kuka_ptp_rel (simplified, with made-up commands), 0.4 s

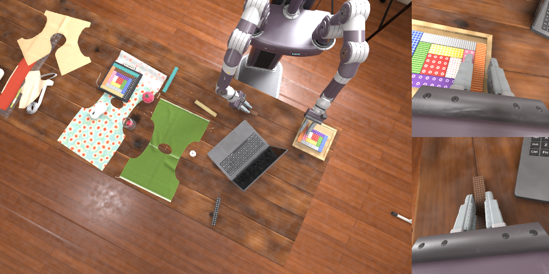R joints 16 28 63 66 -107 -55 -151, 467 -120 875, 21 76 -62, 96 -27 0, 20. L joints 14 14 77 73 142 43 12, 538 211 890, 81 -23 -55, -27 -96 0, 28. Torso joints 723. Base. Camera 868 -282 2226, -14 -3 -99, -19 98 -1

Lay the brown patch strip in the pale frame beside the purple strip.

R: PTP_REL {A1 -3.48, A2 -7.09, A3 -1.35, A4 4.75, A5 -0.74, A6 -0.24, A7 4.69}
R: GRIP(0.1)
L: PTP_REL {A1 3.40, A2 -3.32, A3 -6.07, A4 4.02, A5 -9.80, A6 -3.48, A7 7.60}
L: GRIP(62.1)
